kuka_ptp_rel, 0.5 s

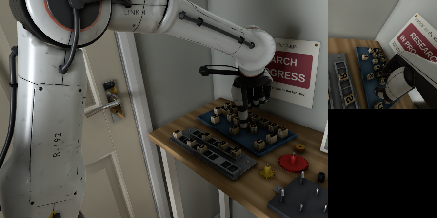R joints 31 15 103 23 43 -70, 624 -230 73, -2 -1 -100, 100 8 -2, 24, tips 21 35 176, 22 99 178, 9 61 105, -14 57 94, -30 55 84. Torso joints 421. Camera -93 -308 494, 80 39 -45, 36 -92 -15

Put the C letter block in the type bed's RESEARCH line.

PTP_REL {A1 2.41, A2 8.46, A3 -10.32, A4 0.70, A5 9.06, A6 -13.30}
GRIP(23.8)
